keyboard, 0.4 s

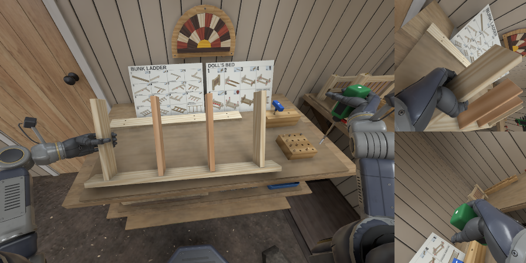R 498 255 447, -18 7 98, 97 -14 19, 17, tips 11 13 128, 24 48 112, 5 41 115, -12 47 116, -37 84 109. L -328 401 363, 99 6 16, 16 -52 -84, 34, tips 16 -22 122, 21 -75 124, 4 -68 125, -12 -73 121, -27 -83 109. Base. Head -4 45. Camera 1395, 0 71 71, 100 0 0

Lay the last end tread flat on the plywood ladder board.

R> a48 f23 w5 k4 q6 l14 x15 L> a3 f24 w38 k14 l1 x15 thumb -1 0 1 ring 0 1 0
